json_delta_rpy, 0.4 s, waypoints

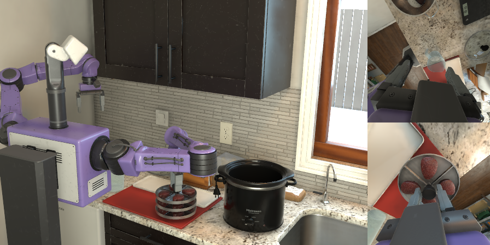R 375 -302 1037, 0 0 -100, -66 -75 0, 41. L 480 202 1276, 0 0 -100, 77 -64 0, 94. Base. Camera -1099 -1089 1780, 86 44 -27, 46 -89 1

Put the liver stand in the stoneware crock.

{"right": {"position": {"x": 0.2, "y": -0.2, "z": 0.9}, "rotation": {"roll": -0.1, "pitch": 0.3, "yaw": 62.0}}, "left": {"position": {"x": 0.1, "y": 0.0, "z": -0.1}}}
